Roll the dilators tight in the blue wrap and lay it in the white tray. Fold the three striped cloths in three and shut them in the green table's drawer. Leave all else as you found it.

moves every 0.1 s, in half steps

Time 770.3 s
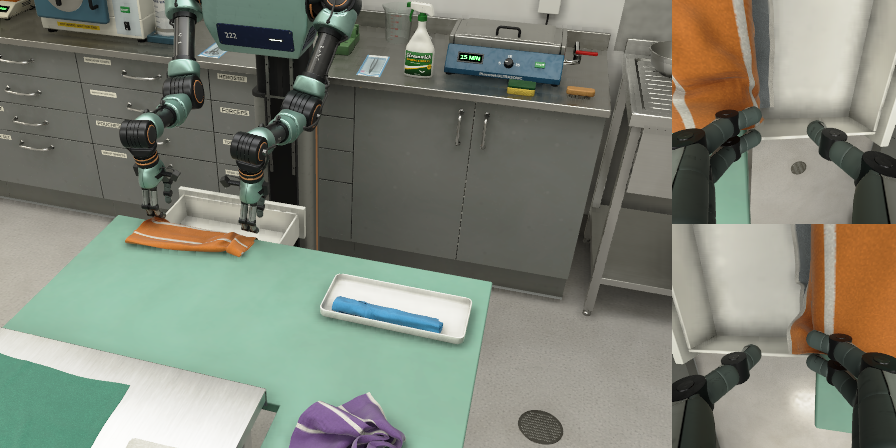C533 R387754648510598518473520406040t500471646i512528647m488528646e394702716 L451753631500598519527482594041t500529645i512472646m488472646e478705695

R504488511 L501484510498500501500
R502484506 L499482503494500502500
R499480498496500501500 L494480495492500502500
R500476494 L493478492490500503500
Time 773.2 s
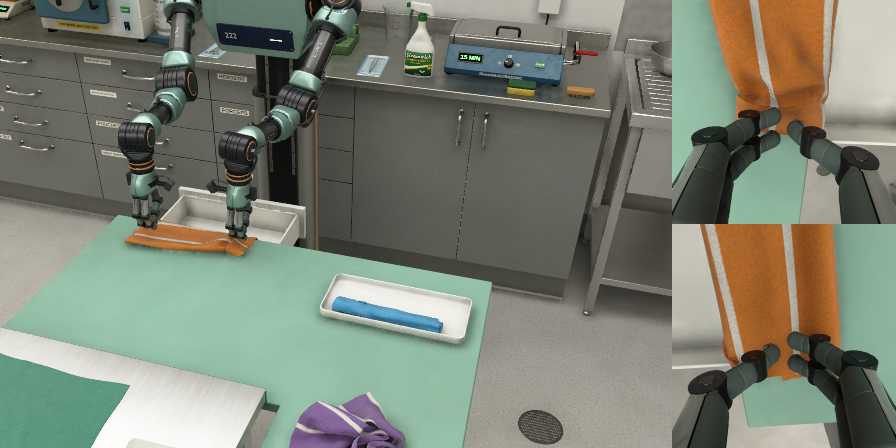C533 R385752625503600496473497404005t500488645i512511646m488510646e392693707 L443752615497600501528500596005t500512645i512490647m488490646e475699689

R496520489498500501500 L498520494
R498516492 L498516494
R501508496 L497510499498500501500
R502504499 L498504501
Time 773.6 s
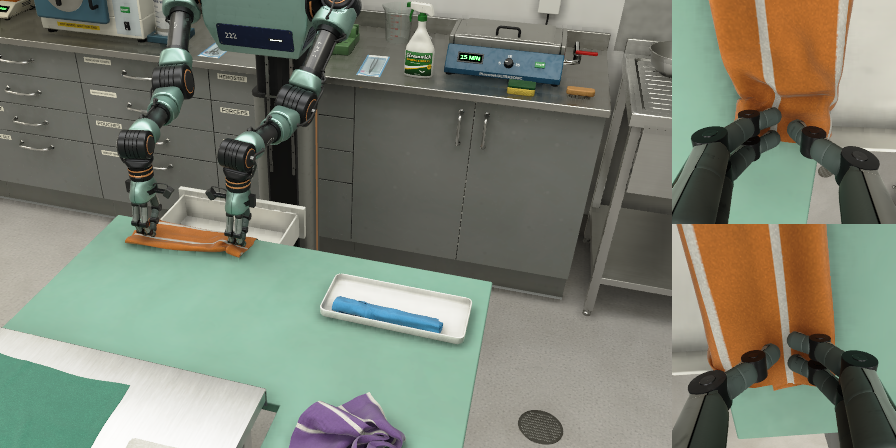C533 R384755623502600496473497404005t500488646i512511646m488510646e391690705 L443756613497600501527500596005t500512645i512489647m488490647e475697687

hold
L501498502
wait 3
L501500504
R499500503
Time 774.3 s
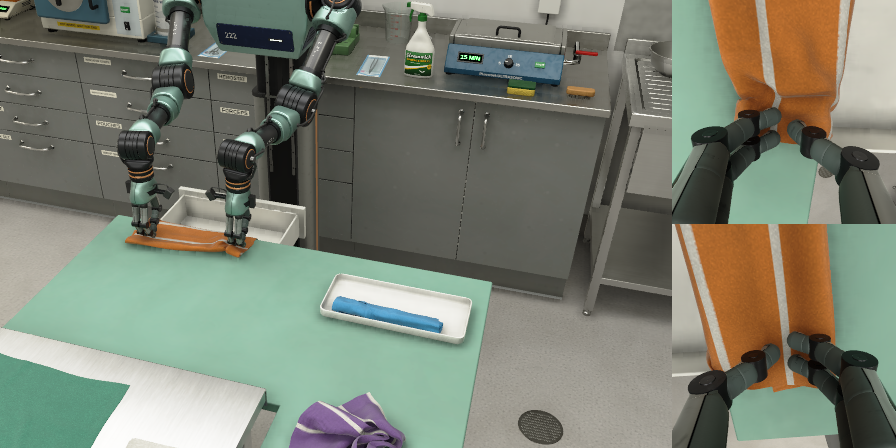C533 R385756623502600496473497404005t500488646i512511646m488510646e390689705 L443756613497600500528500596005t500512645i512489647m488490647e475698687

L501500502
L501500502
L501500502
R501498504 L501500504
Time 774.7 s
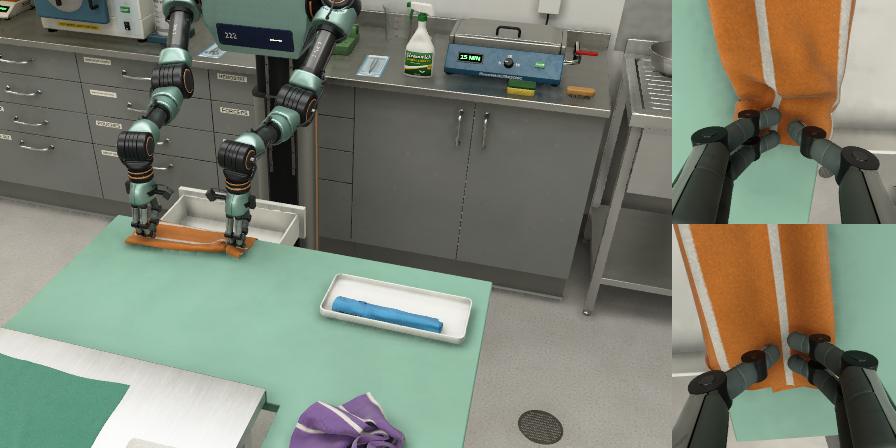C533 R384756622503600496473497404005t500488646i512511646m488510646e390689704 L443757613497600500528500596005t500512645i512489647m488490647e475698687

hold
hold
hold
R501498504 L501500502
R501500504 L501502502
